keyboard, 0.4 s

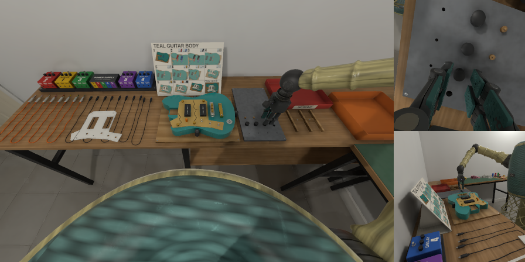R 377 572 480, 0 100 0, -1 0 100, 32. Base. Head 7 55. Camera 635, 0 82 57, 100 0 0

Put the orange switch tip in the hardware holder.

> a58 r57 s2
